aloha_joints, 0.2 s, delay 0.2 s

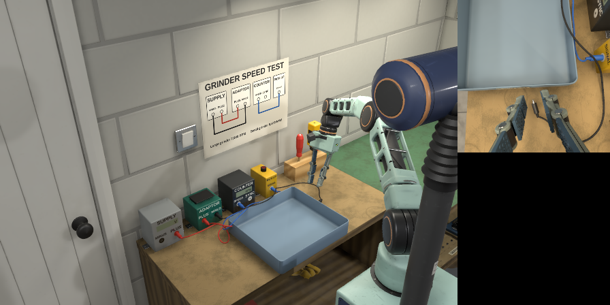R joints 40 61 17 54 0 80 -131, 571 -258 119, -8 34 -94, 98 21 0, 28. Torso joints 430. Base. Camera -401 815 1045, 72 -50 -49, -59 -81 -5
[0.695, 1.072, 0.305, 0.936, -0.003, 1.398, -2.290, 0.20, 0.430, 0.000, 0.000, 0.000]

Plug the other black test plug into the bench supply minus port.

[0.708, 1.157, 0.293, 0.856, -0.033, 1.413, -2.362, 0.20, 0.430, 0.000, 0.000, 0.000]
